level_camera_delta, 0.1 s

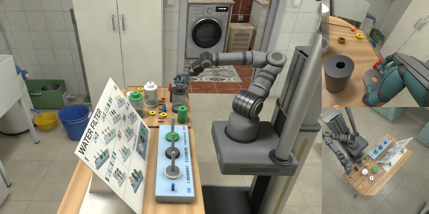R 99 627 1153, -24 95 -19, -62 0 78, 25, tips 13 14 91, 13 65 91, 5 38 54. Base. Camera 684, 0 55 84, 100 0 0

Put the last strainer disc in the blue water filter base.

R481449482500491500485t500505499i500495499m500500500 B500500500
